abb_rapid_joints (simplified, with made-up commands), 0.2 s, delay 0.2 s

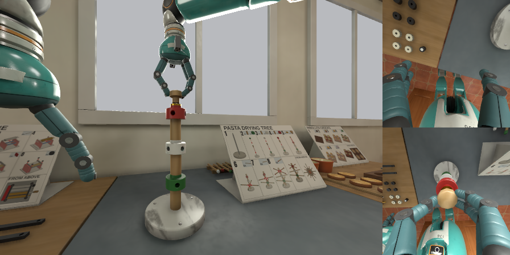R joints 130 52 -105 62 -53 98 -44, 530 -194 357, 0 0 -100, -22 -98 0, 29, tips 0 -23 145, 12 23 146, -12 23 146. L joints 101 47 -70 102 -78 93 -13, 418 64 192, -1 0 -100, 0 -100 0, 126, tips 0 75 145, 12 -74 147, -12 -74 147. Torso joints 485. Base. Head -31 0. Camera 186 -45 254, 86 -51 0, -51 -86 0
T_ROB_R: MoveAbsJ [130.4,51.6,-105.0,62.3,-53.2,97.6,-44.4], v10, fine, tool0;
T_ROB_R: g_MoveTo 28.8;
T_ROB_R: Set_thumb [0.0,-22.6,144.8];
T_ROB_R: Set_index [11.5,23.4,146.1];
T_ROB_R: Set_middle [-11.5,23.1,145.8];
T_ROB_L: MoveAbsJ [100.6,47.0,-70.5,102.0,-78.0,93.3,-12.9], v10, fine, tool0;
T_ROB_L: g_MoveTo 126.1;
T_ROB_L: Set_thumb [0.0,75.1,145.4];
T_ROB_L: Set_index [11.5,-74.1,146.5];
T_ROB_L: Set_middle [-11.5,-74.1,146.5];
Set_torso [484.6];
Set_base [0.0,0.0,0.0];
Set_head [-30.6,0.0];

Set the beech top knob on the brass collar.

T_ROB_R: MoveAbsJ [134.0,50.6,-113.9,62.8,-47.1,94.3,6.2], v200, fine, tool0;
T_ROB_R: g_MoveTo 14.4;
T_ROB_R: Set_thumb [0.0,6.1,131.8];
T_ROB_R: Set_index [11.5,0.5,138.1];
T_ROB_R: Set_middle [-11.5,1.6,138.0];
T_ROB_L: MoveAbsJ [100.4,46.9,-70.6,102.0,-78.0,93.2,-12.8], v20, fine, tool0;
Set_torso [485.6];
Set_base [-0.1,-0.2,0.0];
